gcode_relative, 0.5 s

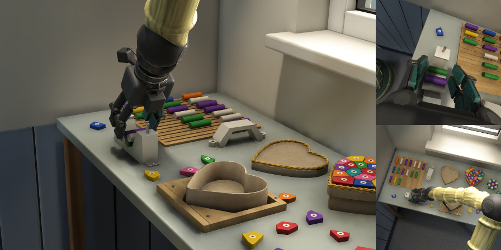R 718 -93 863, 23 52 -82, 92 -39 1, 59. Camera -123 -899 1295, 73 58 -35, 63 -78 1

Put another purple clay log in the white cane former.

G91 G1 X0.5 Y0.4 Z15.2 A0.0 B0.0 C0.0 S57.7
